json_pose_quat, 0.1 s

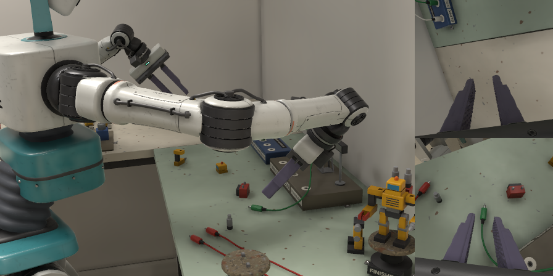R 404 -380 865, -27 57 -78, 91 42 0, 31. L 549 209 955, 59 -22 -77, -66 41 -63, 31. Base. Camera -328 -1183 1348, 54 78 -31, 81 -59 -5
{"right": {"position": [0.404, -0.380, 0.865], "rotation": [0.282, -0.507, -0.795, -0.179], "gripper": 0.031}, "left": {"position": [0.549, 0.209, 0.955], "rotation": [0.213, -0.474, 0.813, -0.261], "gripper": 0.031}, "base": [0.000, 0.000, 0.000]}

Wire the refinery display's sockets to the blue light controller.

{"right": {"position": [0.399, -0.370, 0.848], "rotation": [0.286, -0.506, -0.794, -0.180], "gripper": 0.023}}
